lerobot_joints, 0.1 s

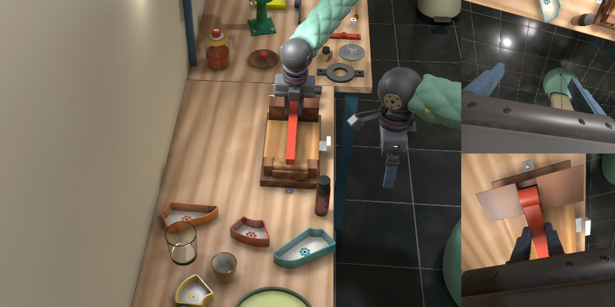R joints 101 13 -101 78 -79 85 -27, 866 99 122, 1 -2 -100, -100 0 -1, 24. L joints -13 123 22 106 122 -87 25, 651 511 355, 0 0 -100, 0 -100 0, 110. Torso joints 536. Base. Camera 840 1535 1420, 10 -69 -72, -99 -11 -4
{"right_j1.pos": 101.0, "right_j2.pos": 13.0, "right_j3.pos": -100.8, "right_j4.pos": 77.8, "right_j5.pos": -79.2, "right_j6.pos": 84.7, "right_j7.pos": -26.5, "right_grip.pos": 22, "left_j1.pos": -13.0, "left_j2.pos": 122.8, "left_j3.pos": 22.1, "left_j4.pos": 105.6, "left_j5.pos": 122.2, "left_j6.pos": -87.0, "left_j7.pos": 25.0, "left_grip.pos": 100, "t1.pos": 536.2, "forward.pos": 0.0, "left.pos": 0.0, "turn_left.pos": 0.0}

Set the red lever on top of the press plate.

{"right_j1.pos": 100.2, "right_j2.pos": 13.0, "right_j3.pos": -100.9, "right_j4.pos": 77.6, "right_j5.pos": -79.3, "right_j6.pos": 84.4, "right_j7.pos": -26.8, "right_grip.pos": 12, "left_j1.pos": -13.0, "left_j2.pos": 122.8, "left_j3.pos": 22.1, "left_j4.pos": 105.6, "left_j5.pos": 122.2, "left_j6.pos": -87.0, "left_j7.pos": 25.0, "left_grip.pos": 100, "t1.pos": 536.2, "forward.pos": 0.0, "left.pos": 0.0, "turn_left.pos": 0.0}
